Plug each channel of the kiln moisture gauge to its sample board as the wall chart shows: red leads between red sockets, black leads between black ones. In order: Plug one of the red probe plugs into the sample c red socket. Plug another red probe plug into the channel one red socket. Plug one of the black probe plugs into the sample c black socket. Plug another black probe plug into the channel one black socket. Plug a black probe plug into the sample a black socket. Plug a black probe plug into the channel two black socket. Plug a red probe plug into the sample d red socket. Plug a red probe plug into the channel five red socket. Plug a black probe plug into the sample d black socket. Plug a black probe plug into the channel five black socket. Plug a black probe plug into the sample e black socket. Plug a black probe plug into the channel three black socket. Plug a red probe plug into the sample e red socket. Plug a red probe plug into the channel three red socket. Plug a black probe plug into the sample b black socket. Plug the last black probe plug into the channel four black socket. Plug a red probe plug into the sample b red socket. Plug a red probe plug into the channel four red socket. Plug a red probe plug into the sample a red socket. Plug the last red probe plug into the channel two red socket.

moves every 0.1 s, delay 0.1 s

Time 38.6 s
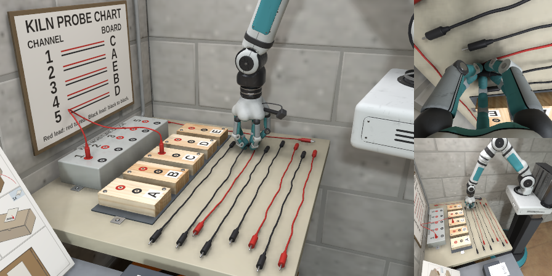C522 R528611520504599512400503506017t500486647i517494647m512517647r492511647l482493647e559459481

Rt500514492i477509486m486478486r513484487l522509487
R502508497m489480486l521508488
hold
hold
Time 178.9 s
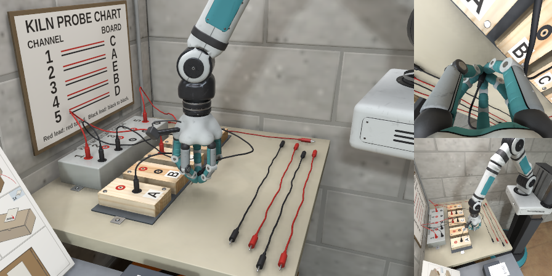C522 R490602451500600500557499582007t500488644i515495643m506510644r494510644l489495644e547454444

R489503506500503500500t500509495i489504493m492488491r507488491l513506491
R491500504t500507497i493503496m494490494r505491494l510505494
R492497504
R492495504i492503495r506490494
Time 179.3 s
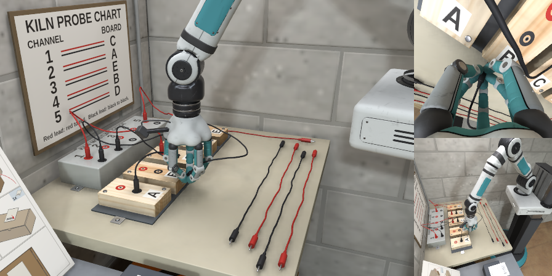C522 R485603454500600500564500577008t500488645i515495643m506510644r494510644l489494644e543458446

R493495504m493490493l511506493
R495496503
R496496502
R499494501
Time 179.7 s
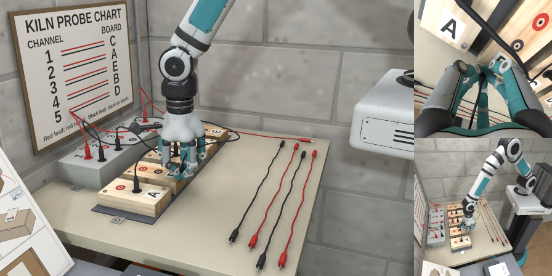C522 R482602455500600500564500577007t500487645i513496642m506509644r494508643l490496644e543458446

R500489501t500510494i491502495m492488492r507490493l513505492
R501479501t500512493i489503494m491486490r508489491l515506490
R501468502t500513492i487504492m490485488r509487490l516506489
R501456503500498500500t500509495i493502496m493490493r505492494l510505493
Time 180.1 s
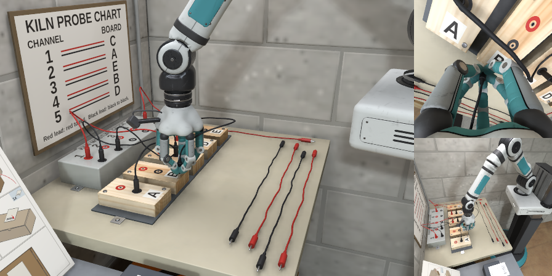C522 R481595456500600500563500577006t500487645i513496642m506509644r495508643l491496644e548453445

R500448505500496500500
R498448509500494499500t500510495i492502496m493489493r506492494l511505493
R496454516500490499500t500511493i490503494m491487490r508490492l514506491
R492470529499481498500t500513492i488504492m490485488r509488490l516506489
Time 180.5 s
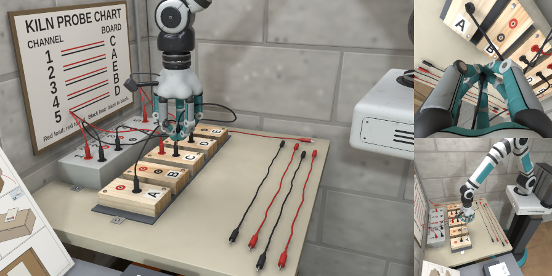C522 R480576458500600500559500581006t500487645i513496643m506509644r495508643l491496644e556447445

R489486542499473497500t500514492i487504492m489484488r509487490
R486496550500469497500
R486499552501467498500
R487499552501466498500
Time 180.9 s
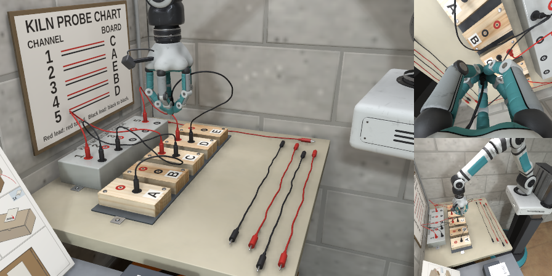C522 R475568475503600500526499597006t500488645i513496642m506509644r495507643l491496644e555449451

R487499552501465498500
R486499552501465498500i486504492l517507489
R486499552502465498500
R486499552503466499500
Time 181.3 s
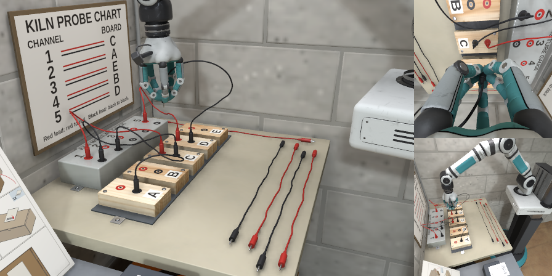C522 R468568501506600504468498595006t500488646i513496643m506509645r495507643l491496644e547460463

R486500552503466499500
R487500551502466499500
R488503549502467499500
R491513539503474500500
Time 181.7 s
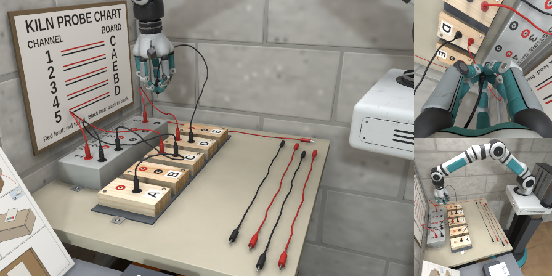C522 R462568521505599509429497571006t500488646i513496643m506509645r494507643l491496645e543468470

R494525527502482500500
R497534514501490501500
R499538505501496501500t500514491i486504491m489484487r510487489l517506487
R500530501
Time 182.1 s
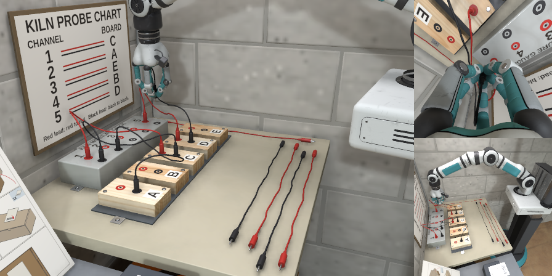C522 R459578534503599512412497547006t500488646i513496643m506509645r495507643l491496645e539479477

R501518500t500512493i489503493m491486490r508489492l514506490
R502507500t500510494i491502495m492488492r507491494l512505492
Ri492502496m493489492r506491494l511505493
hold
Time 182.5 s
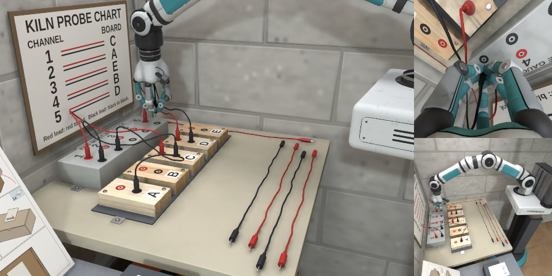C522 R458588534502599513411496546006t500488646i513496643m506509645r495508644l491496644e537483478

hold
hold
hold
Rt500515491i485504490m488483486r511485488l518507487
R502501500499500499500t500518488i480506486m485479481r513481483l523508482
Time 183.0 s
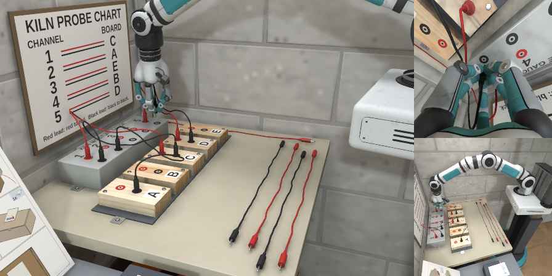C522 R458588534502599513411496546006t500488646i513496643m506509645r495508644l491496645e537483478

R502503500
R502505500499500499500t500518488
R502504500499500499500m486479482
R502504500499500499500
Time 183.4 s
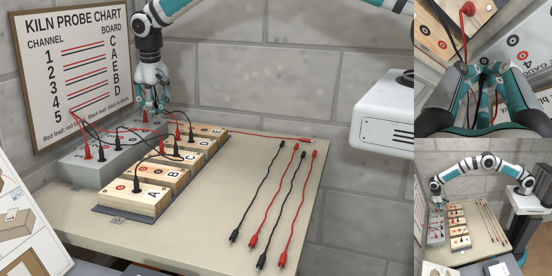C522 R459589534503599511411498546005t500488645i513497643m505509645r495507643l491496644e536485479

R502504500499500499500
R502504501
R502504501
R501504500
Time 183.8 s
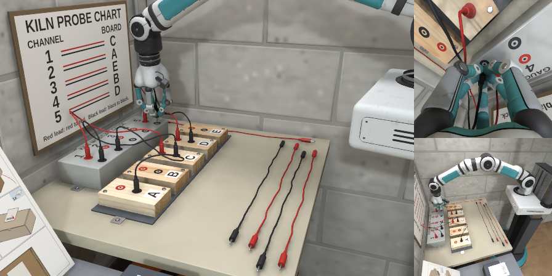C522 R459592534505599510411500546005t500488646i513497643m506509645r495507643l491496644e536488479

R501504500
R501504500
R502505500
R502506499t500521485i477506483m484477478r515480480l525511478
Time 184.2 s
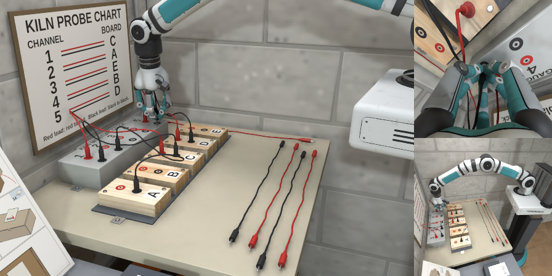C522 R459593534505599510411500546005t500488645i513497643m506509645r495507643l491495644e535489479

R502507499t500524483i474507480m482474475r517477476l528512475
R502507500t500526481i471508476m481472471r519475473l531512471
R502508500
R502510499i472508477
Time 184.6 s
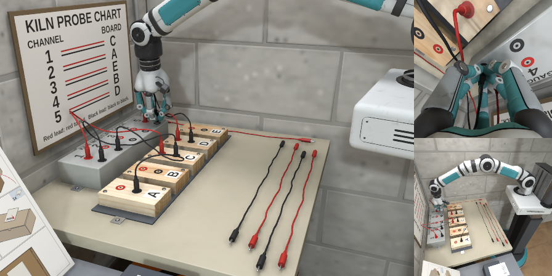C522 R459595534505599510411499546004t500488645i512497643m505509644r495507643l492496644e535490480

R502511499t500525481
R502512500
R502510499
R502512499
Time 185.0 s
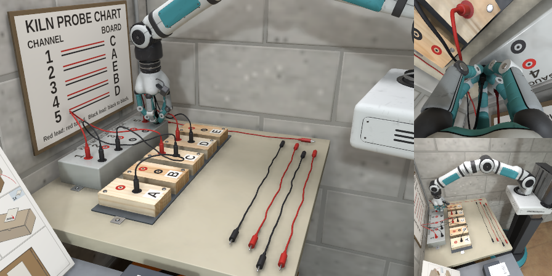C522 R459596534505599510411499546004t500488645i512497642m505509644r495507643l492496644e535491480

R502513499499500499500
hold
hold
R502510499t500520487i478506484m484478480r515480481l524509480
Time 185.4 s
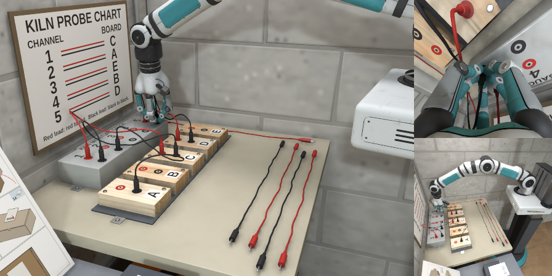C522 R459596534505599510411500546004t500488645i512497642m505509644r495507643l492496644e534492480

R502507499t500507496i492502495m494492494r506493494l509503494
R502504499t500499500i499500500m500499500r501500500l500501500
R502502499i501500500m501500500r499500500l500501500
Rm501500500l500500499
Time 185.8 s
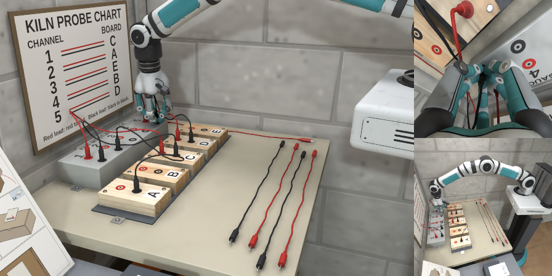C522 R459596534505599510411500546006t500487646i513496643m505509645r494507643l490496644e535492480

R502501499t500500499m501500499r500500499l500500499
R502496499t500498499i502499499m502502499r499502499l498499499
R502490500t500492500i509497501m506507500r495507500l492498500
R502477500499500501500t500490501i513495503m508510501r493511502l490497501
